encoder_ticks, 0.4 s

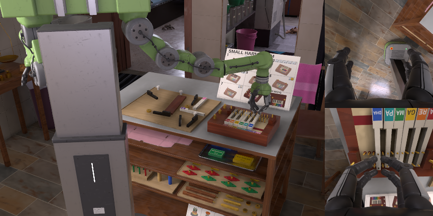R joints 76 41 17 34 142 114 9, 216 -759 891, 0 1 -100, 54 84 1, 5, tips 19 -10 147, 18 11 146, -18 13 146, -18 -11 147. L joints 26 -36 94 59 70 -159 134, 398 348 1011, 0 0 -100, 0 -100 0, 126, tips 18 74 147, 18 -74 147, -18 -74 147, -18 74 147. Torso joints 765. Base. Camera -1350 -281 1715, 89 0 -45, -2 -100 -4
2917,2516,2242,2438,3669,3341,2149,5,19,-10,147,18,11,146,-18,13,146,-18,-11,147,2339,1640,3117,2717,2845,234,3578,126,18,74,147,18,-74,147,-18,-74,147,-18,74,147,765,0,0,2048

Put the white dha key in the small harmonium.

2906,2555,2209,2417,3686,3308,2174,0,19,-5,147,18,5,147,-18,7,146,-18,-4,147,2340,1640,3117,2718,2845,234,3577,126,18,74,147,18,-74,147,-18,-74,147,-18,74,147,765,0,0,2048
